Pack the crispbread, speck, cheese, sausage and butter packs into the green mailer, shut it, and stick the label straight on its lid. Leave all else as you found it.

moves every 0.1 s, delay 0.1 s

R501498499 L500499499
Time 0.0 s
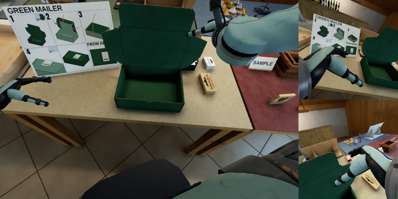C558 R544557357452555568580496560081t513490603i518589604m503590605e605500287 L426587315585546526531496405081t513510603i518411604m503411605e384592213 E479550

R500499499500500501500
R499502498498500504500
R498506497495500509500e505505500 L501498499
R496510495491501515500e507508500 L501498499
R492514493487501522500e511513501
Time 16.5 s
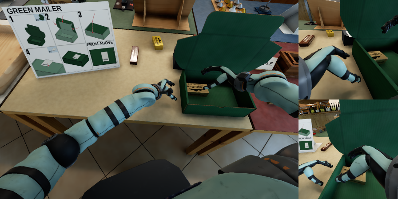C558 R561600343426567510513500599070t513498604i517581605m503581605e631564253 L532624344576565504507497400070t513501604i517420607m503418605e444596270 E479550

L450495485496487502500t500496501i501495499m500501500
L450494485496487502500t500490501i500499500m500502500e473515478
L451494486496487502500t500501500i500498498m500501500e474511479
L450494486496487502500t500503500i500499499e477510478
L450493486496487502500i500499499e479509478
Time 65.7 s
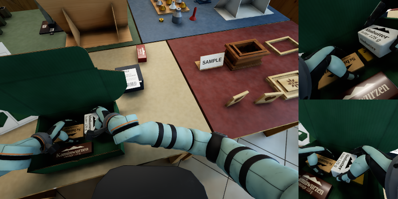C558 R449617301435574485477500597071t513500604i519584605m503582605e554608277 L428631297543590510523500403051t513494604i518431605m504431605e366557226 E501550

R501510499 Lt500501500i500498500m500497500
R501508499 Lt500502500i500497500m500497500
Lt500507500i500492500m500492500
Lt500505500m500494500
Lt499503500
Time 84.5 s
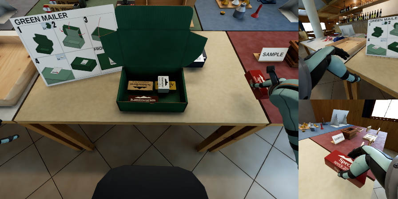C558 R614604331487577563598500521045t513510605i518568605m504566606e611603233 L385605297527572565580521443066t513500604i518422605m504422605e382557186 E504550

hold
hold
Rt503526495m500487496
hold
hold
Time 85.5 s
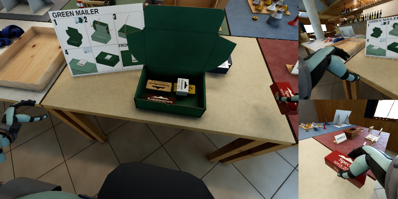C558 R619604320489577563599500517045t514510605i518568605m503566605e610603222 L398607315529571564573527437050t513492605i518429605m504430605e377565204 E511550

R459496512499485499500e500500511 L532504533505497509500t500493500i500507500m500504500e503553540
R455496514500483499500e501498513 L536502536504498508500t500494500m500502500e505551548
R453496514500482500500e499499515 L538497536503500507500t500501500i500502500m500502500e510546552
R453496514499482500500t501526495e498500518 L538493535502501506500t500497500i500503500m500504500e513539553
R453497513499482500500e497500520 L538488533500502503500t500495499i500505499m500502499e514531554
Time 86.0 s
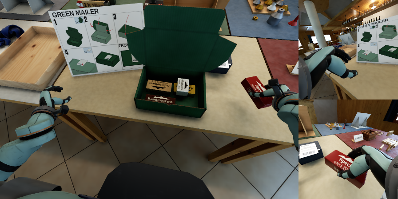C558 R594603327472578556589499546045t514510605i518568605m503566605e609603229 L417607334517570570570542442036t513486605i518437605m504437605e382592230 E511550

R453497513500482500500e496500521 L539484531498504501500t501484497i500510498m500504499e515524554
R453498514500482500500e495500522 L538479529496507500500t500499500i500501500m500500501e515516555
R453499514500482500500e493499524 L537475527494508498500t500495499i500504500m500503500e516510555
R452499514500482500500e492499525 L536471524492509495500t499506501i500496501m500500501e517505556
R453500514499482499500e490498526 L535468522490510493500t500504501e518499556
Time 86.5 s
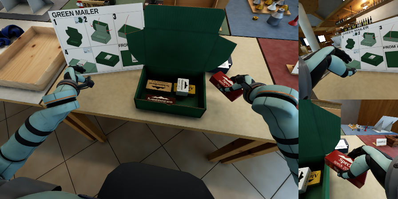C558 R567603335456579543569499572045t514510605i518568605m503566605e605603242 L438596350526575561563535431023t513478603i518443605m504440605e391601260 E511550

R453500514499482499500t500526495m501488497e489498527 L534464520489512492500m500499500e520494556
R453500514500482500500e488497527 L533462518489513492500i500498500e520488555
R453502514500482500500e487496527 L533462516489514491500e519482552
R453503514500483500500e485495528 L533462516490514490500
R452503514500483500500e483494528 L533464515491515489500
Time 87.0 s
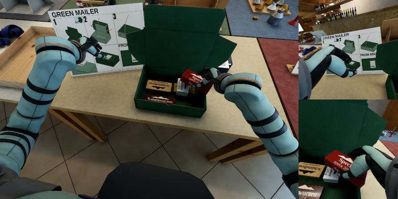C558 R543605342447580527544499590045t513510605i518568605m504566605e599602253 L455579359547580538550512414030t513482605i518440605m504439605e400596283 E511550

R452503514499482500500e480493528 L533466514493516489500
R453504514499482500500e479492528 L531468514495517489500
R454505513500483500500e478491527 L530471513497517488500
R459509512500485500500 L529474512499517488500
R466511510500488500500 L529476512501517488500
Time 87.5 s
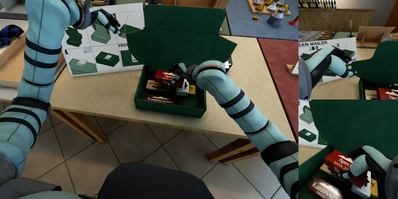C558 R517609349442581508513500599045t513510605i518568605m504566605e588599268 L474562366570571511521495402030t513482605i518439605m504439605e410585301 E511550

R479512506500492500500 L527479511502517488500
R492510502 L526482509503516488500
R499505499 L524485507504514488500
L521488506505513490500e525504506
L514491504504509493500
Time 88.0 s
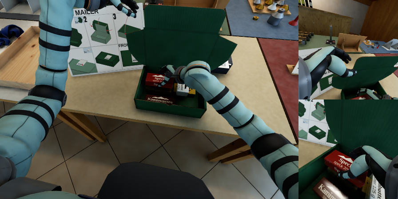C558 R509615352441581502503500600045t513510605i518568605m504566605e582598273 L488552371583555490489498401030t513482605i518439605m504439605e422583308 E511550

L509494502503505495500
hold
hold
L500498498500500500500
hold
hold
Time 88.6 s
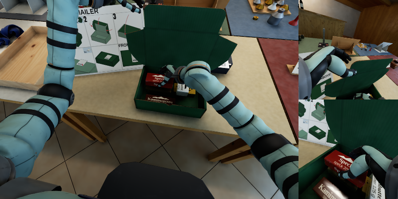C558 R509615352441581502503500600045t513510605i518568605m504566605e582598273 L491550372585550486482502402030t513482605i518439605m504439605e427583310 E511550

Rt503526495
hold
hold
L500498497
hold
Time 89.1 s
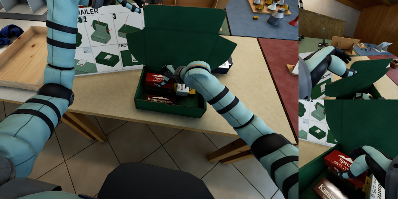C558 R509615352441581502503500600045t514510605i518568605m504566605e582598272 L491550372585550486482502402030t513482605i518439605m504439605e427583310 E511550

hold
hold
R501502500501500500500
R501506501502500499500
R501509502503501498500
R501512502
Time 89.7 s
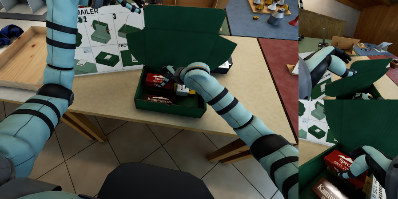C558 R510617352442581503503499600045t514510605i518568605m504566605e582598272 L491550372585550486482502402030t513482605i518439605m504439605e427583309 E511550

R500511501
R500507499501500500500
R501503499
hold
hold
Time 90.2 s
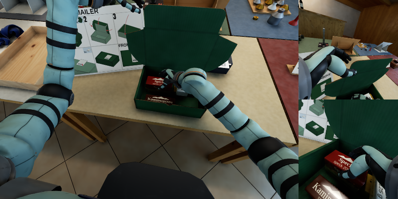C558 R510622353443582505504496600045t514510605i518568605m504566605e581600271 L491550372585550486482502402030t513482605i518439605m504439605e427583309 E511550

hold
R500499499t500520497i499489499m500491497 L504501499t500496500i500502500m500503500
R500500499t500507500i500496500m500497500 L508503500t500494500i500504500m500505500
Rt500499500i500501500m500501500 L513505501499501500500t500494500i500504500
Rt500499500i500501500m500501500 L516506501t500495500i500504500m500505500
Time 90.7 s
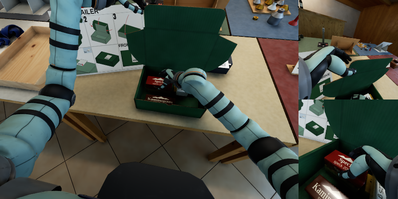C558 R510623354443582505504496600047t514508605i518569606m504567606e581600271 L494552372585550485481502402022t513477605i518443605m504443605e429584310 E511550

R501499499t500499500i500502500m500502500 L514505500499500500500t500496500i500505500m500505500
R500497499t500498500i500502500m500502500 L510503500t500495500m500505500
R500491498t500495500i500506500m500507500 L505501499t500495500i500505500m500505500
R500484497t499492500i500507500m500509500 Lt500495500i500505500m500505500
R502473496t499495500i500505500 Lt500495500i500505500m500505500
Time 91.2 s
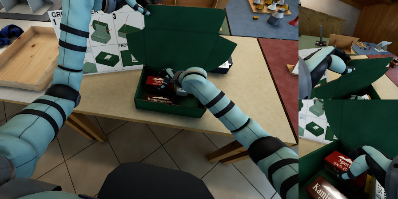C558 R510619353443582505504496600058t514503605i518575606m504573606e581600271 L499554373585550484481501402009t513471605i518449605m504450605e432585310 E511550

R507465494500500501500 L500498498t500495500i500505500m500505500
R520466489499499504500 L500498497503500500500t500495500i500505500m500505500
R534470484499499506500t499501500 L500499495506500499500t500495500i500505500m500505500
R542475482499499507500 L500499492511500498500t500498499m500501499
R545478482498498507500 L499500489517500497500t501486494i499508496m500504497
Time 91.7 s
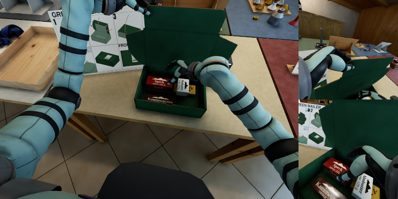C558 R520604348438578505504497600063t513501605i518577606m504577606e590597270 L499554372586550487481507402000t513467605i518454606m504455606e432586309 E511550

R546480484498498507500 L499501487521500496500t503474487i498515492m500508495e509527480
R547482486499498506500 L498502486523501496500t504468481i498520488m501511494e512529477
R548483488499499506500 L498504486523501496500i497521488
R549484489499499506500 L498504487524500495500i494520489m500508496
R550485490500499505500 L498506487524500495500t501471483i496522488
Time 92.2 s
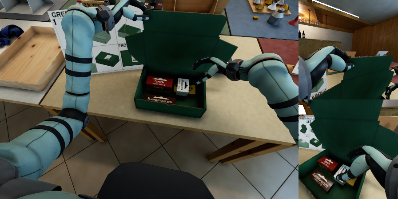C558 R545594340429571502502500600063t513502605i518577606m504577606e609591257 L497555366589545507483547413000t516464604i519454605m507457604e435600298 E511550

R550487491500499504500 L499509488523501495500t500472484m498509495
R549487492499499505500e516490480 L499512490523501496500t500474485i498524487e500517476
R549487495499499505500 L499513492523500496500t499475485i498526486e496514478
R548486502500499505500 L500515494523500496500t497476486i497527485e494512481
R545486511500500505500 L500517495523500496500t498476485i498525488e496510484
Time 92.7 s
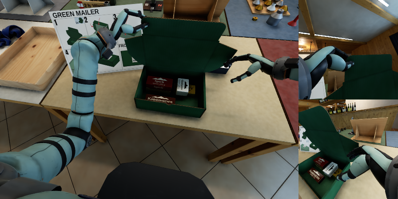C558 R575586338422563500500500600063t513502605i518577606m504577606e621583246 L496559361593527524489584446000t520459602i518450606m504457604e435611285 E511550

R534487526500500504500 L500519497523500496500e502508486
R522487540500500504500 L500520499523500495500e511507488
R506490544499501503500 L500522500523500495500e516506491
R494493540 L501524501523500496500e520504495
R489495527500502500500 L501526503523500496500
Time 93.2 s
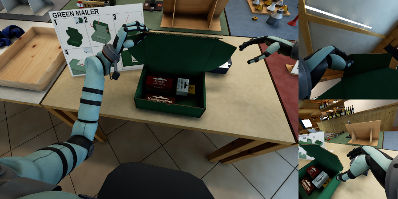C558 R585581354418557500500500600063t513502605i518577606m504577606e618579259 L496566359594508532497599484000t521456601i518448607m504451607e438614279 E511550

R488498513 L501527504522501496500m500516492
R492498504 L502526506521501496500
L503524510518500496500t501476485i498524489m501519491
L502519511512500498500t503474483i499522489m504520490
R499500501 L501513508507501500500
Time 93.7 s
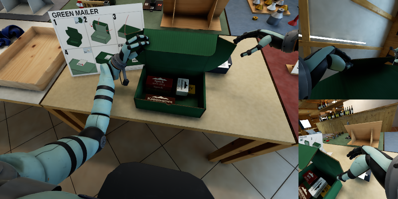C558 R582580359418557501501500600063t513502605i518577606m504577606e614577265 L497578362594486531506597525000t515461603i519451606m509447608e449610286 E511550

L500505503502500501500t505473482i498521490m495521490
L499499498497500502500
L498494493492500503500t508472482
L497490490489500503500
L497488491488500502500t509471481i500520491
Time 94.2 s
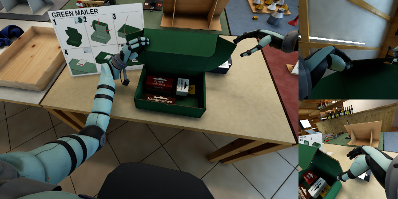C558 R582580359418557501501500600063t513502605i518577606m504577606e614577265 L496577361594489532504598521000t515461603i516451606m507448607e448610285 E511550

L498488493489500502500
L499491495491501502500
L499494497494501501500
hold
L500499499t507471480
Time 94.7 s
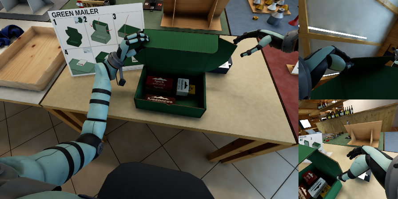C558 R582580359418557501501500600063t513502605i518577606m504577606e614577265 L496573359595497532501600506000t517461603i517451606m507449607e446614279 E511550

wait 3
Lt508471480
hold
R499499500
hold
R499499499
Lt508471479m498519490
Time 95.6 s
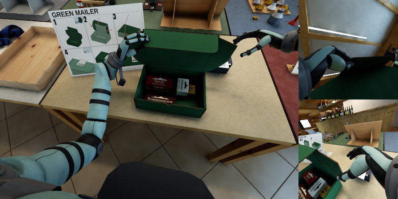C558 R582580359418557501501500600063t513502605i518577606m504577606e614577265 L496572359595496532501600507000t518460603i517451606m507449607e446614279 E511550

hold
Rt500504500i500496500m500495500 L500499499498500501500t505484491i500511496m499510495
Rt500510500i500490500m500489500 L499497499496500501500t501500500i501500500m505501500
Rt500510500i500489500m500488500 L499496499494500501500t501501500i500499500m506499500
Rt500510500i500489500m500488500 L500493499493500501500t500502500i499499500m503499500
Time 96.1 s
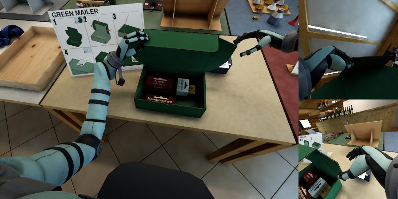C558 R582580359418557501501500600047t513509605i518569606m504568606e614577264 L496571358594499533500600502001t518462603i518449607m506448608e445614278 E511550

Rt500509500i500495500m500495500 L500492498493500501500t500502500i499499500m501498500
Rt500503500i500495500m500495500 L499492498494500501500t500503500i500498499m501498499
Rt500503500 L495493497494500501500t498511501i500493499m500494499
Rt500501499m500498499 L490493495495500501500t496517501i500488498m499492498
Rt500509498i500494499m500497499 L482492497494500501500i500491499
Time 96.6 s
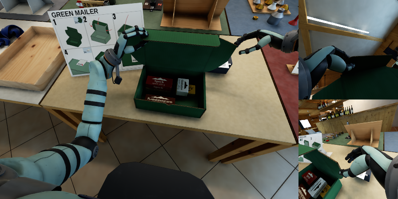C558 R581580359418557501501500600033t513516605i518561606m504561606e614577264 L495569358594505533498600491012t517468603i518444606m507443607e442615277 E511550

Rt500502500i500499500m499500500 L474489502491500502500t497511501i500496500m497497499
Rm500501500 L470483513487500504500i500501500
L471478526482501506500t498503500e450474528
L474477533479501507500t499501500m499501500
Ri500501500 L476478533478500508500
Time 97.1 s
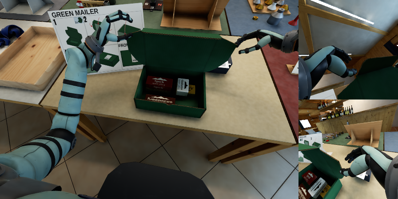C558 R582580359418557501501500600030t513518605i518560606m504561605e614577264 L480560367594523527489592463030t513482604i517439605m504439606e418605286 E511550

L480482529478499508500
L486488522478500507500
L491493516477501507500
L496498511477501507500
L499502506477501507500
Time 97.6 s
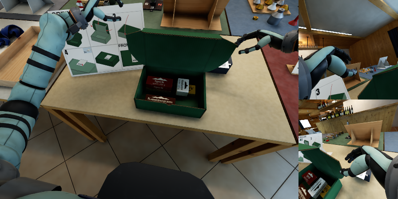C558 R582580359418557501501500600030t513518605i518561606m504561605e614577264 L473556378590542513477570432030t513482604i517439605m503440606e402586296 E511550

L503506502477501507500
L505509499477501507500
L506512497477502507500
L506517497478502507500
L504522497478502507500
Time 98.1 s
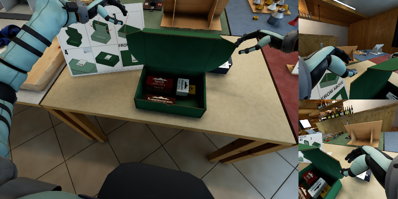C558 R582580359418557501501500600030t513518605i518561606m504561605e614577264 L475562378584554489468531410030t513482604i517439605m503440606e396569301 E511550

L500528500480502507500
L494535503484502507500
L491533504490501505500
L492523502496500503500
L494511501500500502500
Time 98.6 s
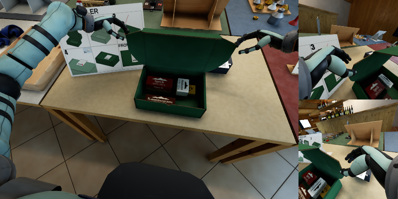C558 R582581358418557501501500600030t513518605i518561606m504561605e614577264 L473579379577556470464500407030t513482604i517439605m503440606e399566304 E511550

hold
L500499499
hold
hold
R496501499t500506500i500494500m500496500 L503500497t500495500i500504500m500506500
R491504498 L506503495
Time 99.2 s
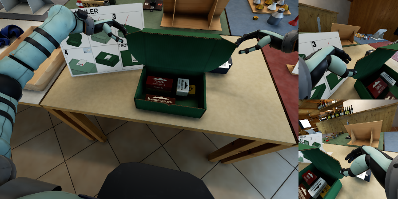C558 R581581358418557501501500600030t513518605i518561606m504561605e614577264 L472581379576557471464500407030t513482604i517439605m503440606e399567304 E511550

R487507498t500506500i500494500m500496501 L510507494i500504500
R484509498t500505500i500494500m500496501 L513508493t499496500i500504500m500506499
R486508499t500505500i500494500m500495500 L511507494t499496500i500504500m500506500
R490505499t500505500i500494500m500494500 L508505495i500504500
R495502498t500505500i500493500m500494500 Lt500496500i500504500m500505500
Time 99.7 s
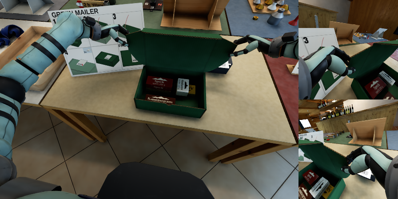C558 R574585358418557501501500600013t513527605i518551606m504554606e612581263 L478585377576557471464500407015t513475604i517446605m503449605e400570304 E511550

R498500498t500505500i500493500m500494500 L501499498t500496500i500504500m500506500
Rt500505499i500493499m500494499 Lt500496500i500504500
Rt500506500i500498499m500494500 Lt500496500i500504500m500506500
R499498497501502500500t500501500m500494500 L500498497500498500500t500496500i500504500m500502499
R499498495501504500500t500506498i499494498m500499499 L500498495500496500500t500496500i500505500m500500499
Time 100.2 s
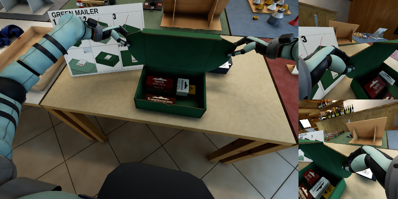C558 R573586358418558502503500600001t513532605i518546606m504545606e612582262 L479586376577557471465500406003t513470605i517452605m503456606e400570303 E511550

R498498493500508500500t502518492i498485494m500496496 L499499492500492500500t500501500i500505500
R497499490500512500500t504529484i498478489m500493494 L499499490500488500500t500501500i500505500
R496499487500515500500t505531482i498477487m500491494 L499499487500485500500t501488496i500506497m500505498
R496499486500516500500t505530483i500477488 L500499486500484500500t503475489i499513492m501509496
R494499487500516501500m501490495 L501499485500484500500t505467482i498518488m501512494
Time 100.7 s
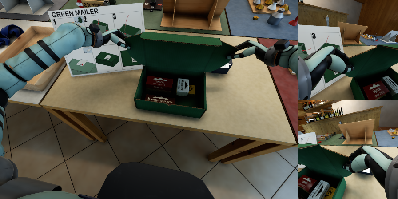C558 R572586354421558521526500597000t512534604i518543605m503545604e617584253 L478586372581558490488500401000t512467604i518457605m503455605e391566297 E511550

R492499488500516501500 L503499484500484500500t505470483
R489499488500516500500 L505499484500484500500i499517491m500513493e497507494
R488499489500516500500 L508498486500484499500e503518496
R487498491500515501500 L509498487500485499500m500512494e508524498
R486499493500513501500 L509499489500486499500e511524500
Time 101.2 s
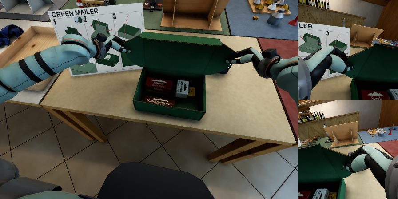C558 R570586349430558542552500586000t511535604i518544606m504545604e617588247 L479586366581558513515500401000t512465603i517456604m504456605e387567293 E511550

R489499495500509500500 L508499493500490500500
R492499497500505500500 L506499496500495500500
Rm500492496 L504500498500498500500
R495499500
hold
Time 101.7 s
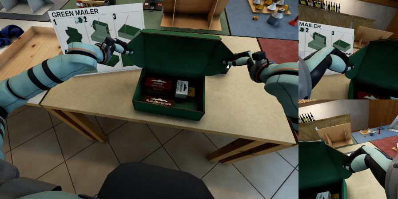C558 R568586348436557551563500578000t513534604i518544606m504544604e613594247 L481586364578557524529501404000t513466604i516456605m504456605e390574293 E511550

Lt503470483i500519489m500510495
R496499499t502523488i498481491m500495497 L502500498t502477489i500515493m500507497
R492498494500500500500t500508497i499493498m500498499 L502498495499502500500t500492497i500505498m500503499
R487496488t500499500i500501500m500501500 L503497492499504500500t500501500i500499500m501499500
R487496488500498500500t500499500m500501500 L504497490500505500500t500501500m500499500
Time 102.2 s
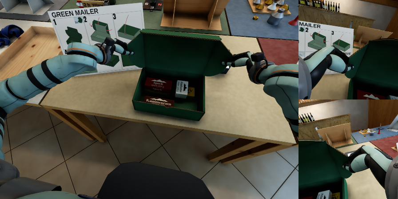C558 R566586346436557552563500578000t513533604i517546606m503544604e612594246 L481586363579558523528500404000t513467604i516454605m504456605e390574293 E511550

R489497491500496500500t500499500i501504501m500502500 L505497489500505500500t500501500i500499500m500498500
R488498492500495500500t500499499i500503500m500503500 L507498489500505500500t500502500i500499500m500498500
R486499492500495500500t499496499i500506498m500506500 L509499488500506500500t500505499i500496499m501493499
R484499493500494500500t499489500i500512498m500512501 L511499487499506500500t499511499i501490499m501489499
R483499494499494500500t499483499i501516495m500516501 L513499488499505500500t498517499i502484499m500486500
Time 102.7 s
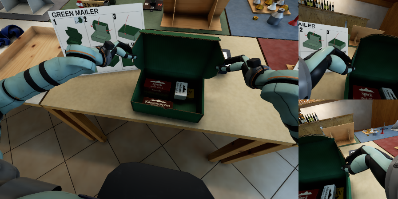C558 R560585341434557548558499581011t514527604i517552607m503548604e612595245 L484585357580557516519500402012t514473604i516446605m504451605e389573292 E511550

R484498496499495500500t499478499i501521494m500517501 L513499490500505500500t499523499i502479498m499485501
R485498497500495500500t500485499i501521494m500516500 L512499491500505500500t500515501i503479498m499485501
R488498497500494500500t500492500i501515496 L509499492500505500500t500507500i502484498
R493499497500494500500t500499501i501507499 L506499495500505500500i502491499
R501500497500495500500i501500501m501502500 L498499498500505500500t500499500i502497500
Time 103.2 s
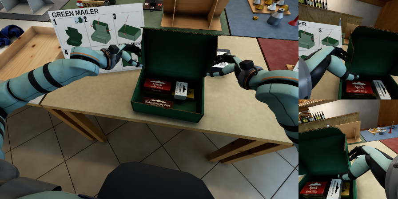C558 R553585339429557541551500586057t513506604i518581600m503572605e611595248 L490585352582557509510500401057t513494604i518419603m503430606e391574294 E511550

R510500497500494500500i501498502 L490499501500506500500i502501501
R522499498500490500500i501496503 L480499507500510501500i501504501
R530499500500486500500i500494504 L474500512499515501500i501506502
R530498507500485502500i500492504 L476498518499516498500i500507501
R526496513500486505500i499492503m500499501 L481495525499513495500i500506501
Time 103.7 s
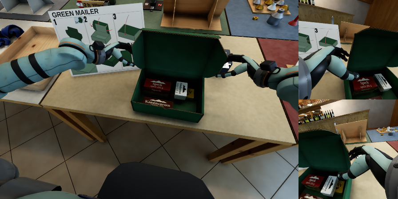C558 R562586339423557528534500594056t513507605i518578603m504573605e619588243 L482586356581558492491499400055t513493604i519421604m503429606e384562292 E511550

R523495518501486506500m499499500 L485494528499513494500i499505501
R521494524502484508500 L491493531498516492500i499504501
R517493530502482510500 L497493533498519490500
R503494529501482508500 L509494527498519491500
R490496525501483505500 L519496518499517495500
